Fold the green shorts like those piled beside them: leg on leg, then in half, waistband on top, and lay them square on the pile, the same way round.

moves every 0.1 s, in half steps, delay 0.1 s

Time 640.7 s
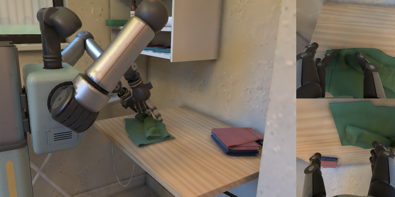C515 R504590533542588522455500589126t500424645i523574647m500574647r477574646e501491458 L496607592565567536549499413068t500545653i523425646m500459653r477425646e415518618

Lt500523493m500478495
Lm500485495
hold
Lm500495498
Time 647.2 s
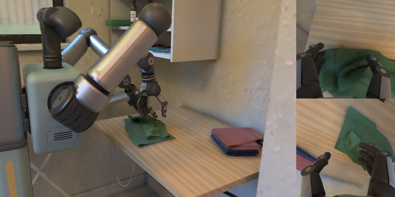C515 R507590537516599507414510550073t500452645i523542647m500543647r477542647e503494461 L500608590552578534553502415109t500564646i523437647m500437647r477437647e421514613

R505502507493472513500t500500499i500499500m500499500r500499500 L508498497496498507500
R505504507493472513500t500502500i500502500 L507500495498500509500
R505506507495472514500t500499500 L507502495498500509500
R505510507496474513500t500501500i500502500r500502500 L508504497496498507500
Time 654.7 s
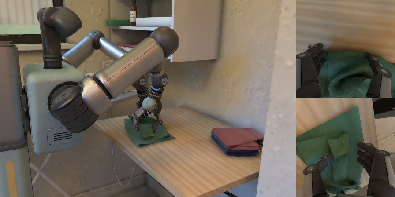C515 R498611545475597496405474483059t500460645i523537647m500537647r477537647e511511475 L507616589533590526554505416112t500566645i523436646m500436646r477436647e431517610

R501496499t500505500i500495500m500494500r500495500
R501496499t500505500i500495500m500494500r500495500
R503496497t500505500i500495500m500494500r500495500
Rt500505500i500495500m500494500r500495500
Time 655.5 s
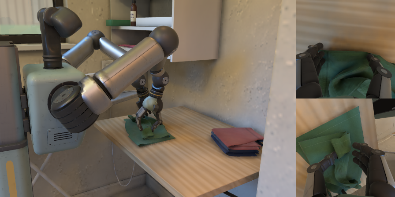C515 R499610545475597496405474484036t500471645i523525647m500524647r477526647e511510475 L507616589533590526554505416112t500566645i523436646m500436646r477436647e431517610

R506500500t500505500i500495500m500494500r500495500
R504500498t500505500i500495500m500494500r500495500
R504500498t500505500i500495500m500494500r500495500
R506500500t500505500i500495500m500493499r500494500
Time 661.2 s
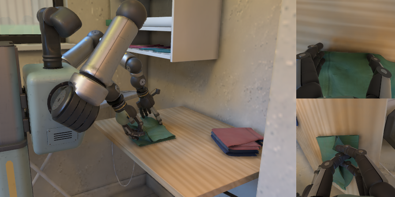C515 R490611528548585523424553463000t500503641i523485638m500516652r477486639e485490480 L507616589533591527554505416112t500566645i523436646m500436646r477436647e432517610

Rt500499499i500519507m500486492r500518506
R498500496499500501500t500477503i500536508m500505495r500535508 Lt500497500
R497500494499500504500t500468505i500537506m500513496r500537506
R497500494499500504500t500467503m500515496
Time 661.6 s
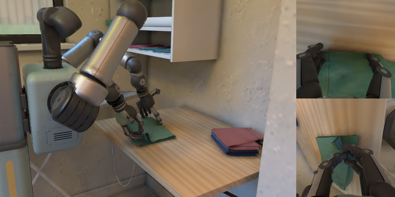C515 R490612528547585522423552462005t500494643i523508645m500516648r477508645e485490480 L507616589533591527554505416112t500565645i523436646m500436646r477436646e432517610

R497498494499500504500t500466503i500489498m500486496r500489498
R494498495499500504500t500506499i500492500m500489499r500492500
R494500495497500506500t500513498i500496500m500494500r500497500 Lt500500501
R493502493496500507500t500512497i500508500m500506500r500508500
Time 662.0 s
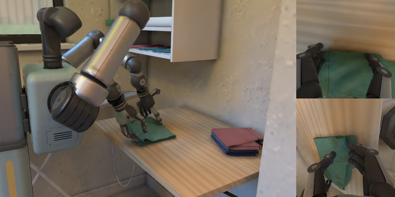C515 R489612527544587522422549462027t500469648i523513646m500514646r477513646e487490478 L507616589533591527554505416111t500564645i523436646m500436646r477435646e432517610

R493502493496500510500t500501497i500511500m500510500r500511500
R491502492495498512500t500493499i500512500m500511500r500511500
R491502492493498513500
R491502492493498513500r500505500 Lt500500499
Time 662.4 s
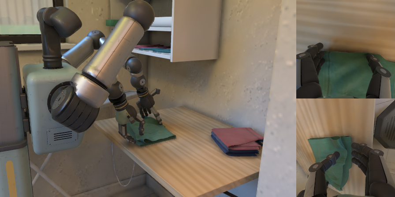C515 R487613526537591518419541459033t500474645i523525646m500524646r477524646e491491475 L507616589533591527554505416111t500565646i523436646m500436646r477436646e432517610

R488502489492498514500
R487500488493500513500
R487498488495500512500e515502484
R484498488495500512500e511502485 Lr500501501
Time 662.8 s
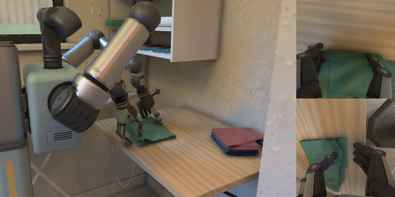C515 R485613524528595514415531457039t500471645i523528646m500527646r477528647e496492471 L507616589533591527554505416112t500565645i523436646m500436646r477436646e432517610

R481500485495500512500e512502487
R478500482495500512500
R478498482496500510500
R480498484495500509500
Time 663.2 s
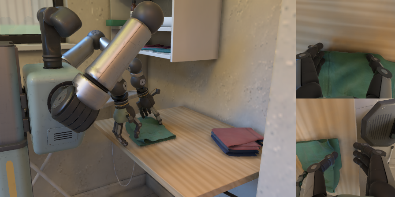C515 R481613521519598510413522456039t500471645i523528646m500527646r477528647e498493468 L507616589533591527554505416112t500565645i523436646m500436646r477436647e432517610

R485498486495500509500
R492496488496500507500
R500492489497500506500
R504484490497500506500 Lt500501501
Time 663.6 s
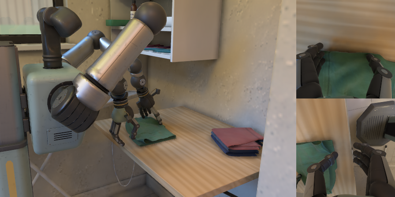C515 R478613518514599507412515455039t500471645i523528646m500527646r477528647e500493466 L507616589533591527554505416112t500565645i523436646m500436646r477436647e432517610

R509474490497500506500
R512466490499500504500
R512464490499500504500
R514464488 Lt500499500
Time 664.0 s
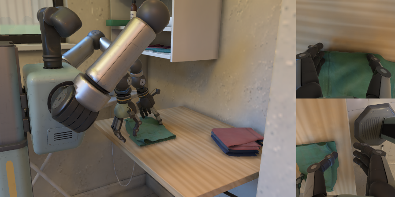C515 R480607516510599505412511455039t500471645i523528646m500527646r477528647e502492459 L507616589533591527554505416113t500567645i523436646m500436646r477436647e432517610

R515466489499502501500e494488465
R518464492499506501500e493488466
R521464492499508504500e497492468
R524466492500510503500
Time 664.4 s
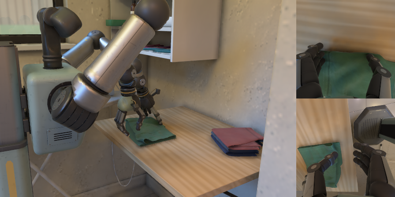C515 R484599515508600504410509457039t500471645i523528646m500527646r477528647e501489451 L507616589533591527554505416112t500566645i523436646m500436646r477436647e432517610

R527466492500514503500 Lt500500499
R528464493499516501500
R530462495500516500500 Lr500500499
R522470496500512500500
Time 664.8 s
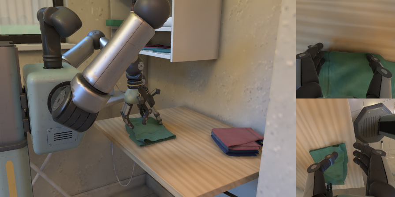C515 R490592513506600503406507467039t500471645i523528646m500527646r477528647e501488443 L507616589533591527554505416112t500566645i523436646m500436646r477436647e432517610

R511486497500506500500
R501496499500502500500
R499500499
Lr500500501
Lt500499501
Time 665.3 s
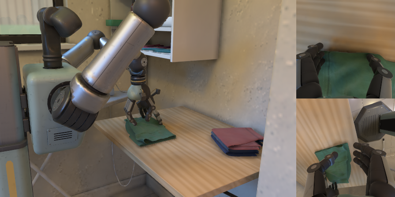C515 R493589513506600503405507471039t500471645i523528646m500527646r477528647e500488441 L507616589533591527554505416112t500566644i523436646m500436646r477435646e432517610

Rt500498500i500502500m500502500r500502500 Lt500497501i500502500m500503500r500504501
R501498499500504500500t500495500i500505500m500506500r500505500 L499492499t500494500i500506500m500506500r500508500
R504498501500508500500t500491500i500508500m500509500r500509500 L499486499497502500500t500491500i500509500m500509500r500511500
R506498503500512500500t500492500i500508500m500508500r500508500 L499482499t500489500i500511500m500510500r500512500
R506498503501514501500t500494500 L497480497496500502500i500511500m500511500r500511500
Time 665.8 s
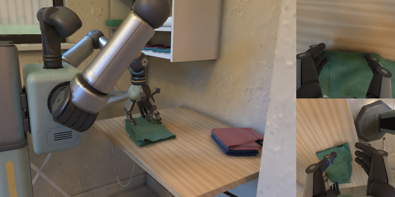C515 R493589513506600503404507474051t500465645i523534646m500534646r477534647e501488441 L507614589533591525553504415098t500560645i523443646m500443646r477444646e431516610

R507498501500514503500 L496480496494500503500t500494500i500511500m500511500r500511500
R508498500499516501500 L494480497494502503500t500494500i500511500m500512500r500511500
R510498501500518500500 L494484497494502503500t500493500i500511500m500512500r500512500
R510496504500520500500 L491488498492502503500t500492500i500512500m500512500r500512500
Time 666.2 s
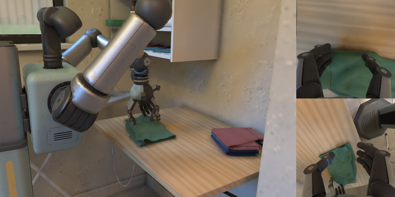C515 R495589514505600502401505486058t500461645i523537646m500537646r477537647e502489441 L506610589532592522552502415078t500552645i523456646m500457646r477457646e428514611

R511496502501520501500e500502506 L490492496492502503500t500491500i500512500m500512500r500512500
R511496502501520501500 L487492493490502505500t500490500i500511500m500510500r500506500
R511496502501522501500 L484494491487502505500t500490500i500505500m500505500r500505500
R513498504499522501500 L481494491487502505500t500490500i500504500m500503500r500504500
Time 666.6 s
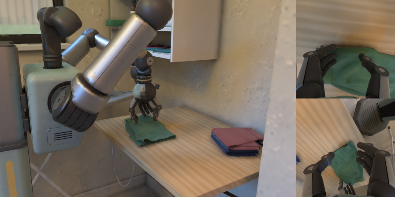C515 R498588515504600502400504501058t500461645i523537646m500537646r477537647e502489442 L504609588529595515551498414055t500543645i523469646m500470646r477469647e424515613

R513498504499522501500 L478494491487502505500t500489500
R513496504500524500500 L478494491487502505500t500494499i500504500m500503500r500503500
R513496504501524501500 L478496488486502506500t500482496i500511498m500511498r500510498e481516515
R511498502500522503500 L478496488486502506500t500498500i500501500m500501500r500501500
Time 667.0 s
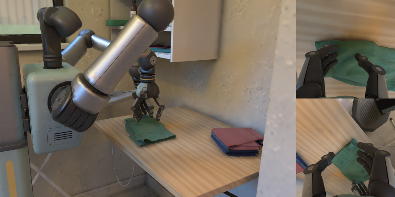C515 R501588516504600501402503519058t500461645i523537646m500537646r477537647e503490443 L499608586526596505550492414042t500533645i523473646m500473646r477473646e419516615

R514498502499522501500 L480498489487502505500t500497500i500499500m500499500r500499500
R513496504500522500500 L481498491487502505500t500503501i500495501m500495501r500495501
R511496502501522501500 L481500491487502505500t500502501
R511496502501522501500 L481502491490502505500
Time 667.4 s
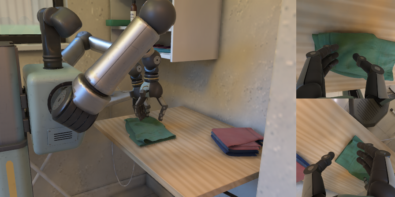C515 R504587517502600500406502535058t500461645i523537646m500537646r477537647e505492444 L495608584522597495549485414037t500528644i523474646m500473646r477473646e415518618

R511498502500522500500e500500508 L484504491490500505500
R511498502499520501500 L484506491490500505500
R509496502499518501500 L486506492492500503500
R509498502500516500500 L486506492492500503500
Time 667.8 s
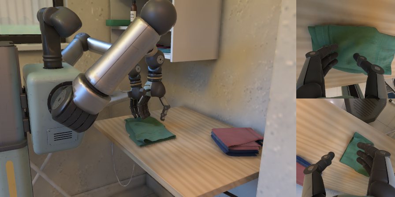C515 R507587518501600500413501550058t500461645i523537646m500537646r477537647e505492444 L492609582519598488549480415039t500530645i523473647m500473646r477472647e412520620

R508498500500514500500 L488506492492500503500
R508498500501514501500 L488506492494502503500
R506498500501512501500 L490504493494502503500e499494499
R504498501500510500500 L493504493496500502500e498490496
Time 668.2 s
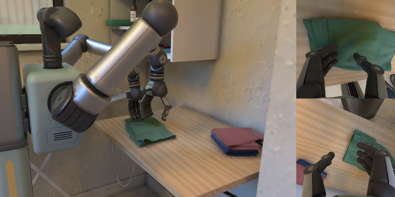C515 R509587519500600500419500559058t500461645i523537646m500537646r477537647e506493445 L489611581516597483549477416039t500530645i523473647m500473646r477472647e410522621

hold
R500498497 L497500497
hold
hold
hold
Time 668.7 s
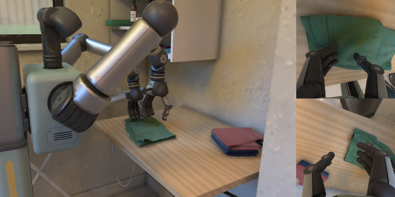C515 R509587519500600500421500561058t500461645i523537646m500537646r477537647e506493445 L488611580516597481549476416039t500530645i523473647m500473646r477472647e410521620

L499502499
L499504499
L499506499
L500506497
L500504497
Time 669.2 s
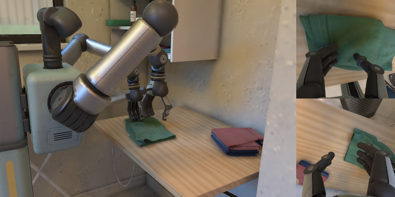C515 R509587519500600500421500561058t500461645i523537646m500537646r477537647e506493445 L488612580516597481549476416039t500530645i523473647m500473646r477472647e410521621

L500500497500500500500
L499498499
L499498499
hold
L500500497
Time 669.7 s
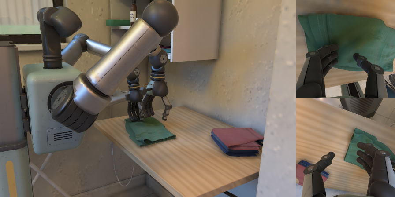C515 R509587519500600500421500561058t500461645i523537646m500537646r477537647e506493445 L488613580516597481549476416039t500530645i523473647m500473646r477472647e410522621

hold
L499500499
L497500500
L496500502
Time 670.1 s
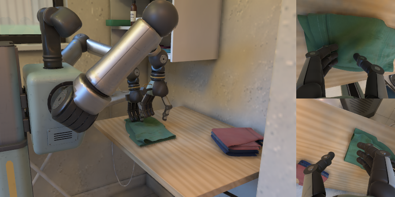C515 R510587519500600500421500561058t500461645i523537646m500537646r477537647e506493445 L488614580516597481549476416039t500530645i523473647m500473646r477472647e410522621

L496498504
L493498507
L492500509
L492500509
